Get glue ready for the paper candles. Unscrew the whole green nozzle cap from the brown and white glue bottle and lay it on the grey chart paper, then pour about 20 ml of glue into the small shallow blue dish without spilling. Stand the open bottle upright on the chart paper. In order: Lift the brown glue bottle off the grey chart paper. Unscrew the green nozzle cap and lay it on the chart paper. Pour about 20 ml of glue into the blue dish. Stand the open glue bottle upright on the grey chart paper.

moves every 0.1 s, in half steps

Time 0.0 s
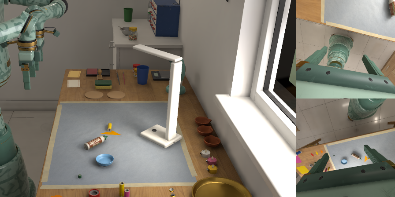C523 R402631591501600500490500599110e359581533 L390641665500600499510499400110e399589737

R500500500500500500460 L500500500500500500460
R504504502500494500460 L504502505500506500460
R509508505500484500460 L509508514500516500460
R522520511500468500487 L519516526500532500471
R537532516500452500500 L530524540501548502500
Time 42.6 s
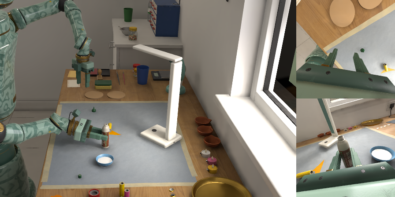C523 R473694606598519494494500400029e375665555 L432681709500600500578500437050e401591764

R499510498500500497500
R499510498
R500510500
R500498500
hold
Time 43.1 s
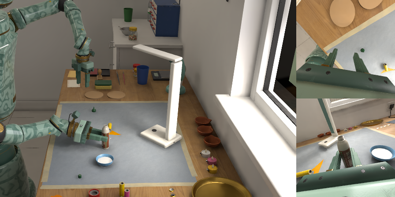C523 R473695606598517494494500400029e375666556 L432682709500600500578500437050e401591764

hold
hold
hold
hold
hold
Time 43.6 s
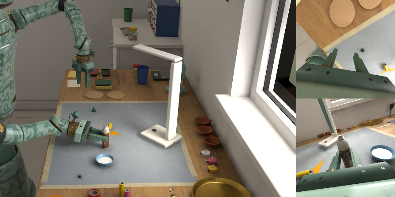C523 R473695606598518494494500400029e375665556 L432681709500600500578500437050e401591764

hold
R498500501500500500540
R498500501500500500540
R497500500500500500535
hold
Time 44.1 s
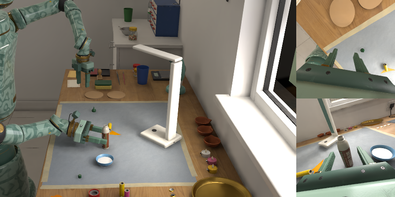C523 R473695606598518494494500400070e375666556 L432681709500600500578500437050e401591764

R500498500
hold
hold
R496498501
R490496500
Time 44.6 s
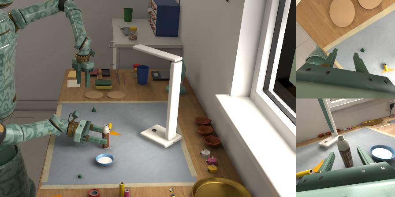C523 R473695606598518494494500400070e375666556 L432681709500600500578500437050e401591764

R477492501
R463488502501500502500
R448484503501500507500
R443478503502502512500
R446472503501502517500
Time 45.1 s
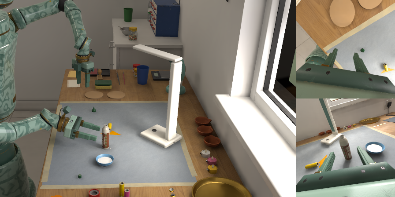C523 R461691607597524493493501400070e370663552 L432681709500600500578500437050e401591764

R454472504501500520500
R467478504501500520500
R478484502501500514500
hold
R497496500
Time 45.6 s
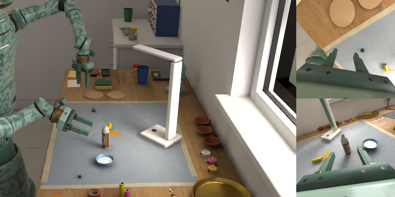C523 R455687607593535494493501400070e368660548 L432681709500600500578500437050e401591764

hold
hold
hold
hold
hold
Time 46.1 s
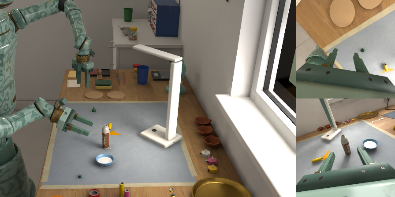C523 R455687607593535494493500400070e368660548 L432681709500600500578500437050e401591764

hold
hold
hold
hold
hold
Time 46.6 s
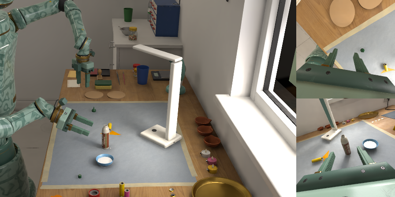C523 R455687607593535494493500400070e368660548 L432681709500600500578500437050e401591764

hold
hold
hold
hold
hold
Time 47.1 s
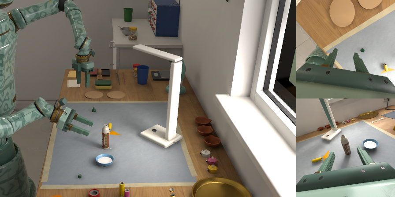C523 R455687607593535494493500400070e368660548 L432681709500600500578500437050e401591764

done
